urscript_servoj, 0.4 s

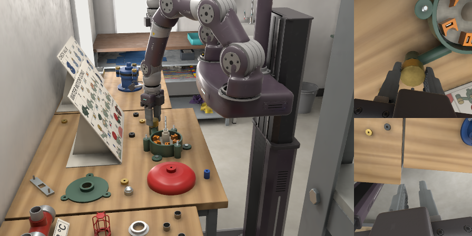R joints 44 0 20 114 0 46 -60, 282 -406 1164, 0 -1 -100, 27 -96 1, 23. L joints -49 39 35 85 0 21 -170, 316 -109 924, 0 0 -100, 63 77 0, 41. Torso joints 829. Base. Camera 367 1178 1545, -10 -90 -43, -99 12 -1
servoj([0.7687, 0.0024, 0.3433, 1.9837, -0.0050, 0.8033, -1.0404]) # right
rq_move(192) # right
servoj([-0.8591, 0.6730, 0.6181, 1.4782, 0.0034, 0.3736, -2.9728]) # left
rq_move(145) # left
set_torso([0.829])
set_base([0.000, 0.000, 0.0000])

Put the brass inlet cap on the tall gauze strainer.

servoj([-0.8586, 0.6779, 0.6182, 1.4748, 0.0020, 0.3727, -2.9720]) # left
rq_move(115) # left
set_base([0.000, 0.000, -0.0001])
